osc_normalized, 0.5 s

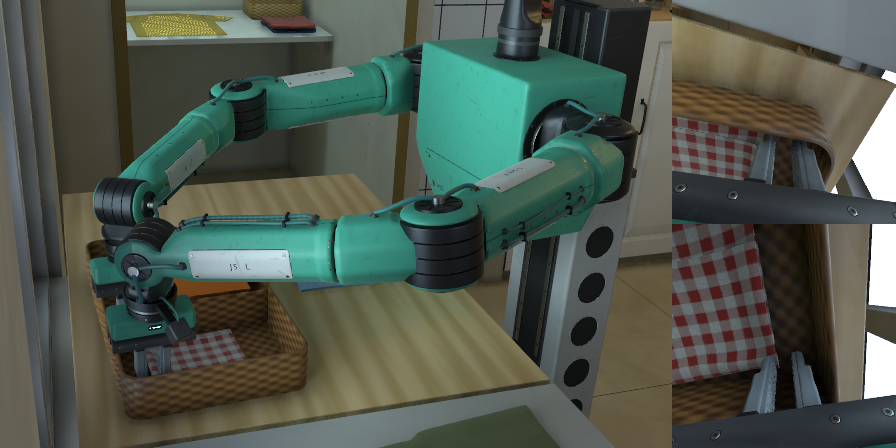R 739 32 800, 1 10 -99, 100 -3 0, 17. L 747 180 807, -1 -11 -99, 100 -3 0, 17. Base. Camera 965 1189 1490, -40 -83 -40, -91 42 4

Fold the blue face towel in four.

[-0.021, 0.001, 0.549, 0.003, -0.005, 0.000, 0.69, -0.014, -0.001, 0.580, 0.000, 0.000, 0.000, 0.69, 0.000, 0.000, 0.000]
